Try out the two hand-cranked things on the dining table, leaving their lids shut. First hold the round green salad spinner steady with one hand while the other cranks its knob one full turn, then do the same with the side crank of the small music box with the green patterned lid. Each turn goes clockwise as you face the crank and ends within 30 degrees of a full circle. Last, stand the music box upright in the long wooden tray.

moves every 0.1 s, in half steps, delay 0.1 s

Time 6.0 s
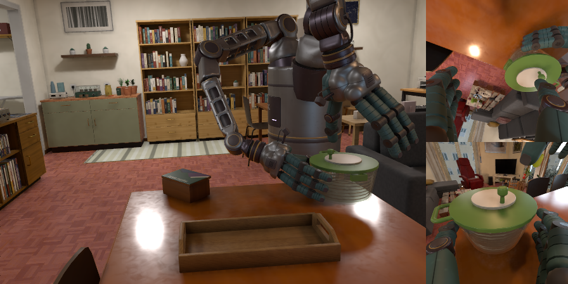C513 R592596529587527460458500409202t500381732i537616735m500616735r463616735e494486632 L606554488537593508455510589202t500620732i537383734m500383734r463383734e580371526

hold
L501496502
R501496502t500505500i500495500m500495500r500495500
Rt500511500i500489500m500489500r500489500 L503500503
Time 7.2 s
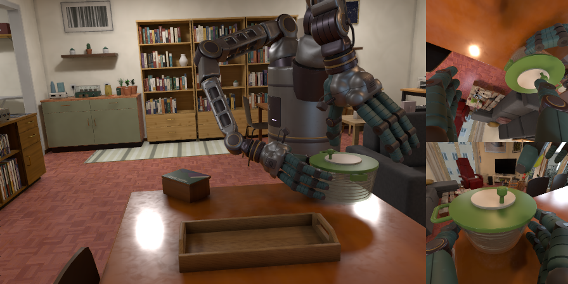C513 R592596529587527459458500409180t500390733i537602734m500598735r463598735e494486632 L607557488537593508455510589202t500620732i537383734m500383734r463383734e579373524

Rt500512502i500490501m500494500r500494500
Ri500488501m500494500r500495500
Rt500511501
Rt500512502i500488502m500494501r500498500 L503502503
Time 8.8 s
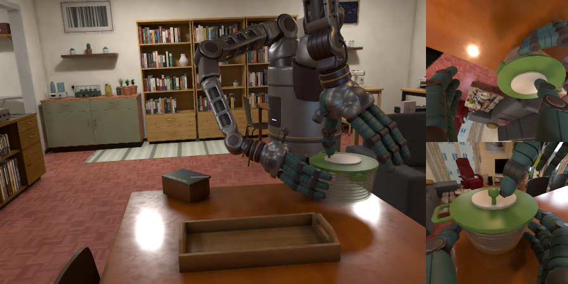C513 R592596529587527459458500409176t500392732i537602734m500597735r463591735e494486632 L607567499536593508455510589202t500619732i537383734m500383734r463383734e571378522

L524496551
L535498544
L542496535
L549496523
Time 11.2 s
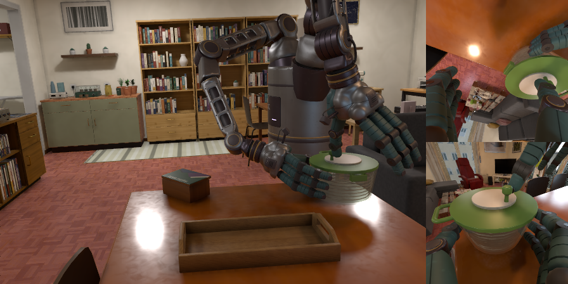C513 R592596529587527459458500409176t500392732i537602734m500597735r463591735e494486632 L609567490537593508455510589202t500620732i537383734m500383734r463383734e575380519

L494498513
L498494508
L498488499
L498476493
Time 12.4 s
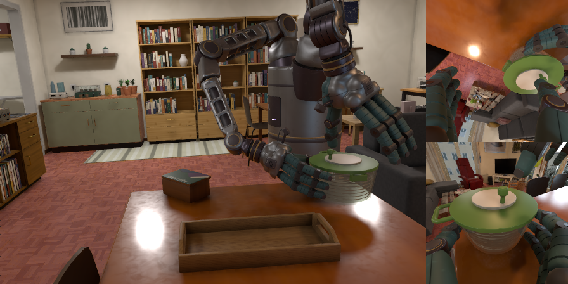C513 R592596529587527459458500409176t500392732i537602734m500597735r463591735e494486632 L606559489537593508455510589202t500620732i537383734m500383734r463383734e578374523

Rt500505501i500494501m500497500 Lt500494500i500506500m500506500r500506500
Rt500499500i500500501m500500501 Lt500489500i500511500m500511500r500511500
Ri500501500m500501500r500501500 Lt500488500i500512500m500512500r500512500
Rt500499500i500501500m500502500r500502500 Lt500490500i500511500m500511500r500511500
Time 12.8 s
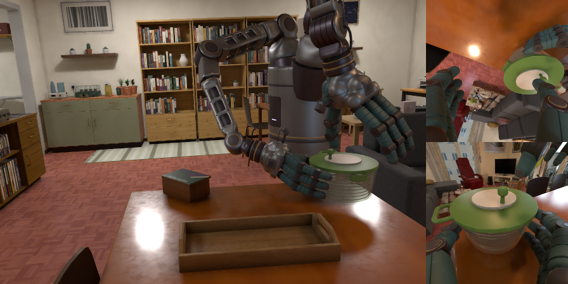C513 R592596529587527459458500409179t500390732i537603734m500598735r463591735e494486632 L606559489537593508455510589187t500610732i537394735m500394735r463394735e578374523

Rt500498500i500502500m500502500r500503500 Lt500493500i500511500m500511500r500511500
Rt500497500i500503500m500503500r500504500 Lt500494500i500511500m500511500r500511500
Rt500494500i500508500m500510500r500514500 Lt500494500i500511500m500511500r500511500
Rt500491500i500507501m500515500r500520499 Lt500493500i500511500m500511500r500511500
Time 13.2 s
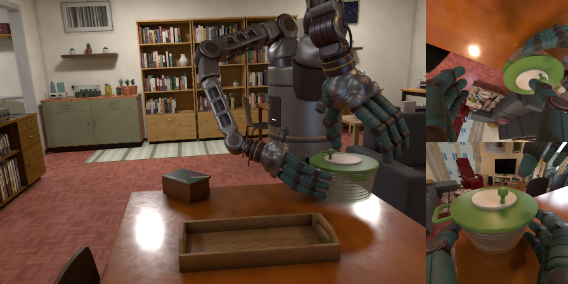C513 R592596529587527459458500409187t500387732i537608734m500602735r463597736e494486632 L606559489537593508455510589166t500602733i537407735m500407735r463407735e578374523

Ri500506502m500509501r500513500 Lt500492500i500510500m500510500r500510500
Rt500498501i500506501m500508500r500511499 Lt500492499i500504500m500504500r500504500
Rt500499500i500504500 Lt500491499i500504500m500504500r500504500
Lt500491499i500502500m500502500r500502500
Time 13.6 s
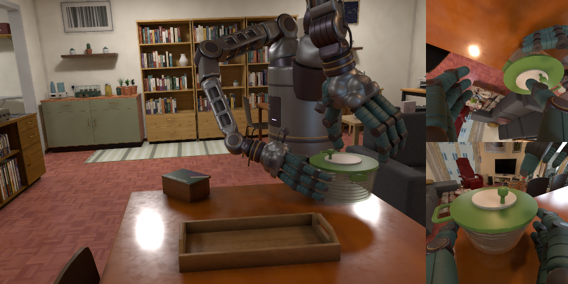C513 R592596529587527459458500409202t500381732i537617735m500616735r463616735e494486632 L606559489537593508455510589149t500592732i537415735m500415735r463415735e578374523

Rt500499500 Lt500498500i500504500m500504500r500504500
Li500501500m500501500r500501500
Lt500499500
Rt500501500 Lt500490500i500504500m500504500r500504500
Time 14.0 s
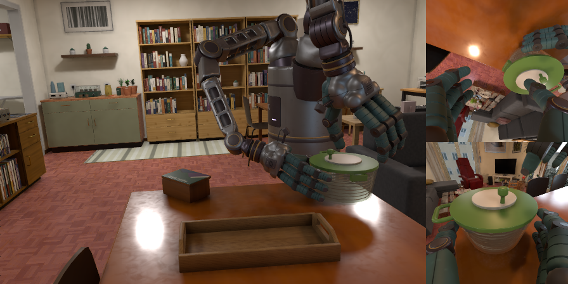C513 R592596529587527459458500409202t500380732i537617734m500617735r463617734e494486632 L606559489537593508455510589144t500590732i537418735m500418735r463418735e578374523

L496496505500498500500t500496500i500499500m500499500r500499500
L489494507499494502500t500498500i500499500m500499500r500499500
R494494505 L473490513497488503500e502500501
R482490511 L457486519495482503500e498496506
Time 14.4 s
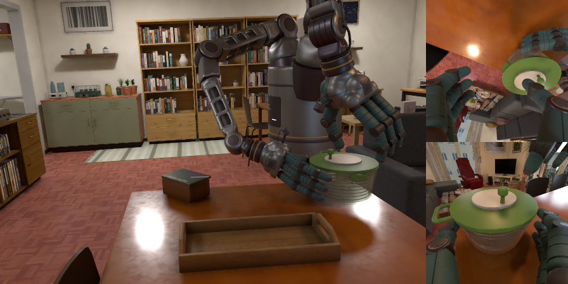C513 R592596529587527459458500409202t500381732i537617734m500617735r463617734e494486633 L604558490535593509451510587139t500585732i537418735m500418735r463418735e579373524

R458484521 L441484524495476503500e490494512
R434476533 L429486529494472505500
R415470541500502500500 L422486531494470507500
R407466547499504502500e463458547 L421486533494470507500
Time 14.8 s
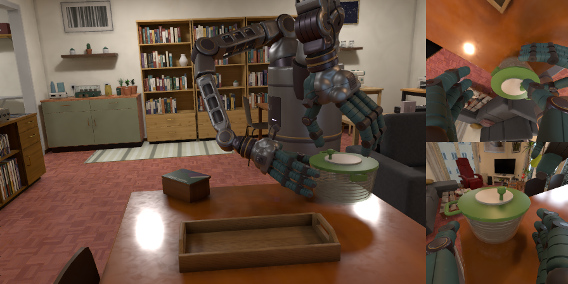C513 R579592534586528458456500410202t500381732i537617734m500617735r463617734e488480639 L589556495531594511435513575139t500585732i537418735m500418735r463418735e576371528

R404466551498508501500e463460556 L422488531496470507500
R404464549498512501500e461464568 L422492531495468509500
R404464549498514501500 L422494529495468509500
R404466549498514501500 L422496531493470508500
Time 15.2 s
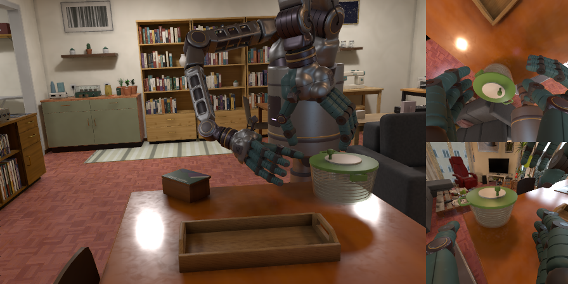C513 R559586544582529450448498414202t500381732i537617734m500617735r463617734e479471655 L572555501524596513419513557139t500585732i537418735m500418735r463418735e572369531

R402464548498514501500 L422496531494470507500
R402464548498516501500 L421498533494468507500
R403464546496516501500 L422500531495468509500
R407466547496516501500 L424502532493470508500
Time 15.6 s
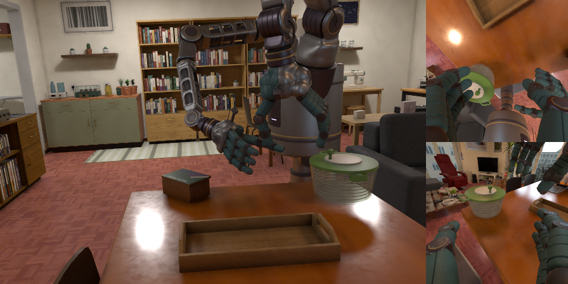C513 R538579553574530440438495422202t500381732i537617734m500617735r463617734e472464674 L555555507518597513407512536139t500585732i537418735m500418735r463418735e566369536

R405466547496514501500 L424504530493470508500
R405466547498516501500e491472564 L424506532493470508500e476508512
R401468546498516501500 L424508532493470508500
R403470544498516501500 L424510532493470508500
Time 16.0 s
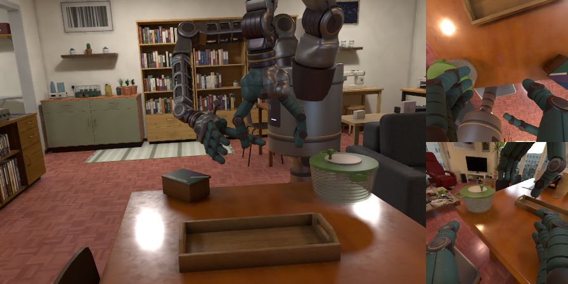C513 R517573563565530430429492430202t500381732i537617734m500617735r463617734e470457690 L539557513511599512401510513139t500585732i537418735m500418735r463418735e560370540

R401472544496516501500 L424510532493468508500
R399474539496518501500 L424512532493470508500
R397480536495518503500 L424514530493470508500
R396482534497518503500 L426516530493470508500
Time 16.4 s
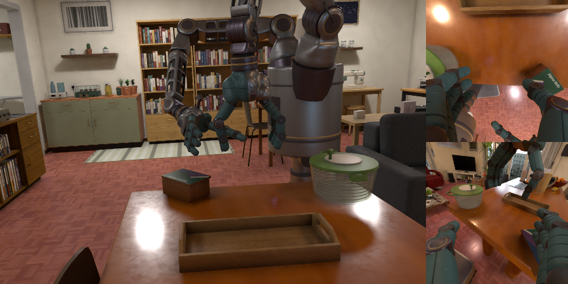C513 R495568571555529422421489440202t500381732i537617734m500617735r463617734e470453703 L522560519505599509401506490139t500585732i537418735m500418735r463418735e551372545

R395490531497518503500e502506536 L424516530493470508500
R394494527495518503500e502512528 L426516532493470508500
R394502521495518503500 L426518532491470508500
R393506516497520503500 L424518530491470508500
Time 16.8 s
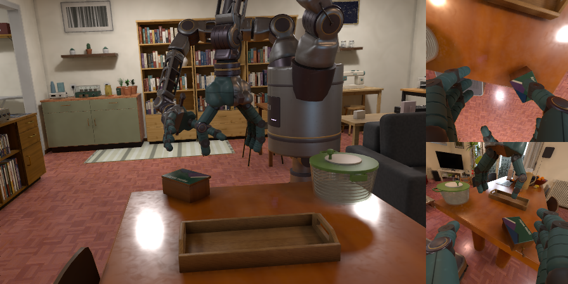C513 R472567576545529415414487450202t500381732i537617734m500617735r463617734e470454710 L506565525499600504406501467139t500585732i537418735m500418735r463418735e540375552

R393516508497520503500 L424520532493470508500e439528551
R395524502497520503500 L424518532493470508500e435532564
R397534495497520503500 L423520534492470506500e430536580
R400540487497520503500 L421518533492470506500e428540589
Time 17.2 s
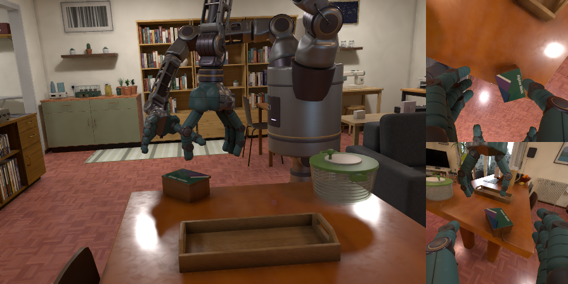C513 R449572577534528410409484461202t500381732i537617734m500617735r463617734e470464710 L489570531495600499416495446139t500585732i537418735m500418735r463418735e527381566

R403546482497520503500 L423520534492470506500e427544597
R404550478497520503500 L426522530491472508500e432550601
R407552477498520506500 L438526527492478506500e441556593
R407552475498520506500 L454528522494484505500e451554575
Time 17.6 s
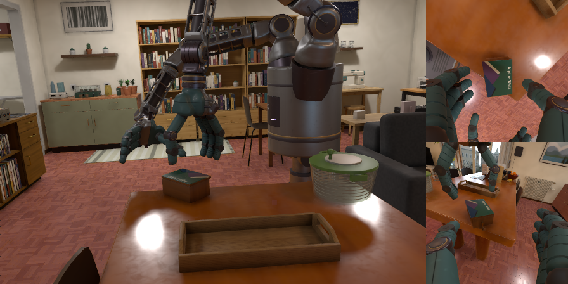C513 R428583573524526407406482471202t500381732i537617734m500617735r463617734e472480701 L474575537493599493429490430139t500585732i537418735m500418735r463418735e514390586

R419546472499520504500 L469526512496490505500e462546549
R434540468499518504500 L486522504497496503500
R460532465499514504500 L500514500
R482520468
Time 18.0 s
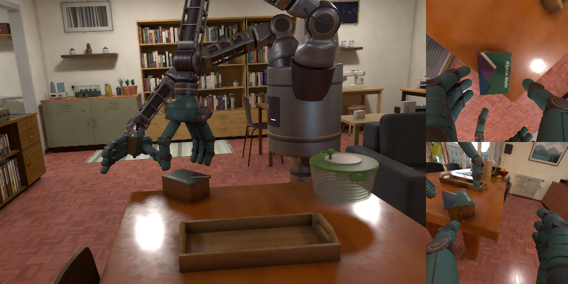C513 R413591567516525405404481479202t500381732i537617734m500617735r463617734e477497689 L469580538492599490433487427139t500585732i537418735m500418735r463418735e509397593

R499510475501508502500
hold
hold
L501498502
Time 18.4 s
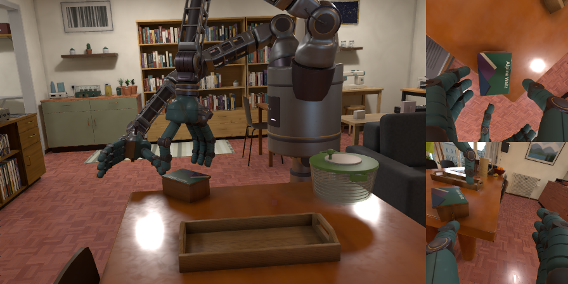C513 R413593564513526404404480481202t500381732i537617734m500617735r463617734e477497688 L469580538491599490433487427139t500585732i537418735m500418735r463418735e509396592

R502496501
hold
hold
L504496501
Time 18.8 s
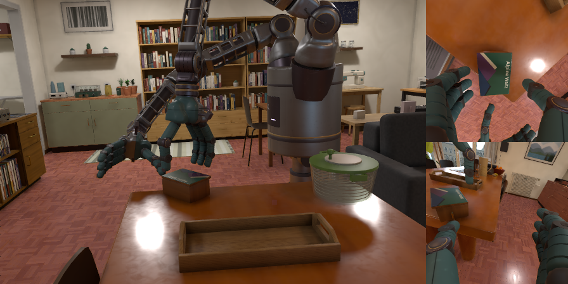C513 R413593564513526404404480482202t500381732i537617734m500617735r463617734e477497688 L469580538491599490433487427139t500585732i537418735m500418735r463418735e509397592

R504494499 L504496499
hold
hold
hold
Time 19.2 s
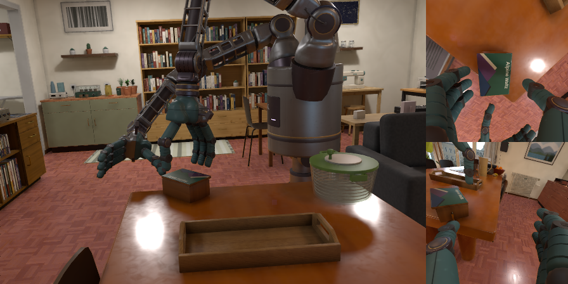C513 R413593564513526404404480482202t500381732i537617734m500617735r463617734e477497689 L470580538491599490433487427139t500585732i537418735m500418735r463418735e509396592

L502508501t500497500i500502500m500502500r500502500
L502522501i500501500m500501500r500501500
L504544501t500490500i500505500m500505500r500505500
L504558501t500501500i500500499m500500499r500500499
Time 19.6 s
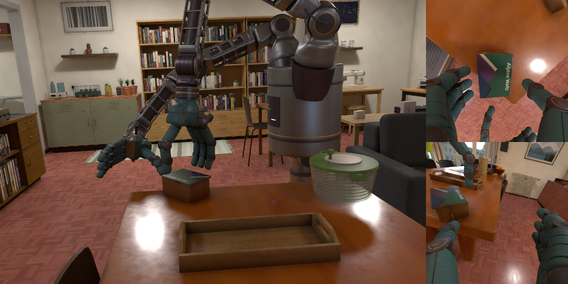C513 R413593564513526404404480482202t500381732i537617734m500617735r463617734e477497689 L470585538492599490433487427135t500582732i537419735m500419735r463419735e507400590

L505560497t500493500i500505500m500505500r500505500
L504552499t500502500i500501500m500501500r500501500
L504536501t500497500i500504500m500504500r500504500
L504522501t500502500i500499500m500499500r500499500
